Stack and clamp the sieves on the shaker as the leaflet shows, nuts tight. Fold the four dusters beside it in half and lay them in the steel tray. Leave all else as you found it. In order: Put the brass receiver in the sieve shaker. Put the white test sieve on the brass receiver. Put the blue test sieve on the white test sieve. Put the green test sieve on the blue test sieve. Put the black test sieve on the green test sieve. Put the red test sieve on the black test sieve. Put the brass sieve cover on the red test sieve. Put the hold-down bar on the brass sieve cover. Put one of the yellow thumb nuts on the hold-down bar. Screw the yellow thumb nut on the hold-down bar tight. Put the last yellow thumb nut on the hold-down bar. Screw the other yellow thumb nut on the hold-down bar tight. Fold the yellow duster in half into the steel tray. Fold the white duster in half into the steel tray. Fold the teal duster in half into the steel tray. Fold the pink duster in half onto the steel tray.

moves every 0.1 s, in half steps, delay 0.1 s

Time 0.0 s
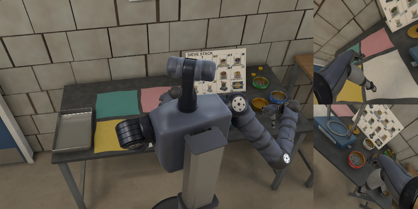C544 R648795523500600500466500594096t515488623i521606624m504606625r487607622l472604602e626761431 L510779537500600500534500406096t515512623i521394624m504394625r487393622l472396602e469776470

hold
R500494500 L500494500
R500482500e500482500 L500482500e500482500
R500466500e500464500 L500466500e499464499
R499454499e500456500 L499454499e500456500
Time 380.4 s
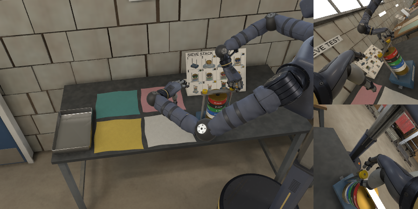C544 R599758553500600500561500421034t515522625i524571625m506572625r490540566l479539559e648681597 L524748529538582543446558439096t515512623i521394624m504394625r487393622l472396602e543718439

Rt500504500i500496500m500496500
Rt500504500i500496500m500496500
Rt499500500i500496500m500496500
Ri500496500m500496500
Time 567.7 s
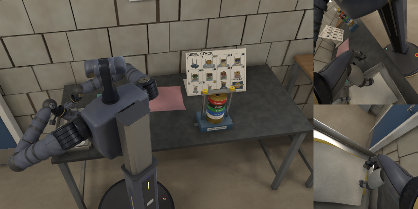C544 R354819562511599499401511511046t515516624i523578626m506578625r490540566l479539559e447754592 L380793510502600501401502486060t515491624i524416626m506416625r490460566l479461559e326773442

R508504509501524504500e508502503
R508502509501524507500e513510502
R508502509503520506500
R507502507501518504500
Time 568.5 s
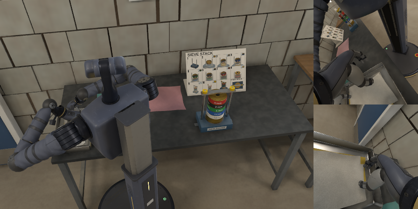C544 R357821565503600498407504538048t515515624i523578625m506578625r490540567l479539559e450758592 L380793510502600501401502486060t515491624i524416626m506416625r490460566l479461559e326773442

hold
hold
R500500500
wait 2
R497504500
R496510498
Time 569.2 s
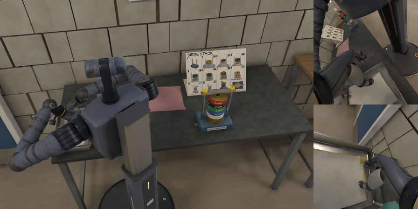C544 R356821565503600498407504537048t515515624i523578625m506578625r490540567l479539559e450758592 L380793510502600501401502486060t515491624i524416626m506416625r490460566l479461559e326773442

R496512498
R499512499
R501510499
R501506499
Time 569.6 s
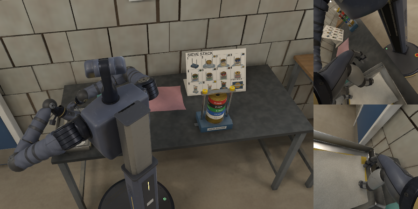C544 R356823565503600498407504537048t515515624i523578625m506578625r490540567l479539559e449759591 L380793510502600500401502486060t515491624i524416626m506416625r490460566l479461559e326773442

R500504500
hold
R500502500
hold
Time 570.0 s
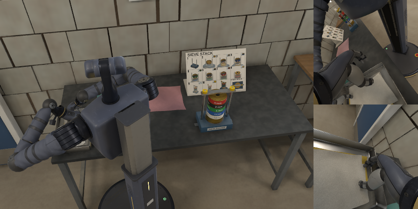C544 R356824565503600498407504537048t515515624i523578625m506578625r490540567l479539559e449760591 L380793510502600500401502486060t515491624i524416626m506416625r490460566l479461559e326773442

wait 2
R500502500501500501500
R500504500503500503500
R503504500
R503504500
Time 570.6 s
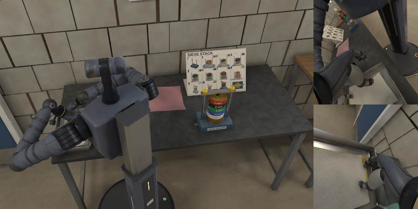C544 R356825565502600500407502537047t515515624i523578625m506578625r490540567l479539559e450760591 L380793510502600501401502486060t515491624i524416626m506416625r490460566l479461559e326773442

hold
hold
R500502500500500500500i501501500
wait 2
Rt500494500i500508500m500506500
Ri500509500
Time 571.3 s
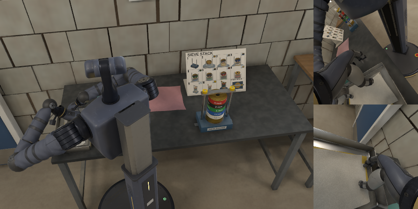C544 R356825565501600500407501537049t515515624i524579625m506579625r490540567l479539559e450761591 L380793510502600500401502486060t515491624i524416626m506416625r490460566l479461559e326773442

Rt500494500i500509500
Ri500506500
hold
hold
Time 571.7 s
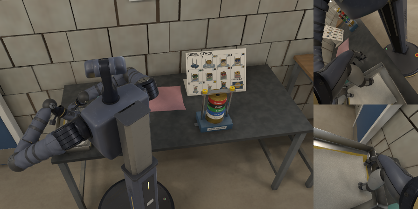C544 R356825565501600500407501537061t515509624i524586625m507584625r490540567l479539559e450761591 L380793510502600501401502486060t515491624i524416626m506416625r490460566l479461559e326773442

hold
Ri500501500
hold
Ri500500499
hold
R500502500i500499500
hold
Ri500498501
Rt500495500i500503500m500504500
R503502500t500491500i500507500m500507500
R504502499t500490500i500508500
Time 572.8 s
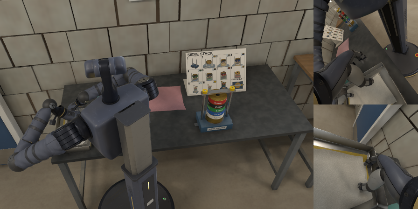C544 R356825565501600500407501537067t515506624i524588625m507587625r490540567l479539559e450761591 L380793510502600501401502486060t515491624i524416626m506416625r490460566l479461559e326773442

R504502499t500492500
R504502499t500498500i499504500
R504502499t500502500
Rt500506500i500498500m500498500r500500499
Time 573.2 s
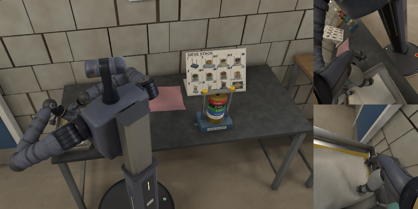C544 R357825564501600500407501537078t515500624i523594625m507591625r490540567l479539559e451761591 L380793510502600501401502486060t515491624i524416626m506416625r490460566l479461559e326773442

Rt500512501i500493501m500494500r500500497l500500498
Rt501518500i500489500m500490499l501500497
Rt501512500m500493499r500500497
Rt500506500m500496500r500500497l501501497
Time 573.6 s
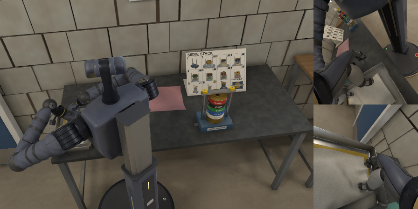C544 R357825564501600500407501537058t515513625i523587626m507584625r490540564l479539557e451761591 L380793510502600501401502486060t515491624i524416626m506416625r490460566l479461559e326773442

Rt500502499i500494500m500496500r500500497
Rt500501500r500500497l500500498
Rt500500499r500501498l500501498
Ri500496500m500497501l500500499
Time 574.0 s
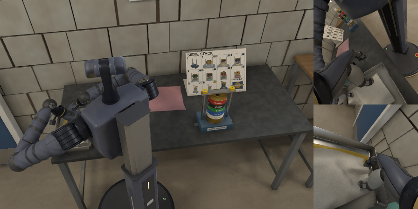C544 R357825564501600500407501537050t516516624i523582625m507579624r490540560l479540554e451761591 L380793510502600501401502486060t515491624i524416626m506416625r490460566l479461559e326773442

Rr500501501l500500501
Rr500500502l500499502
Rr500500503l500499503
Ri500498500m500499500
Rr500500502
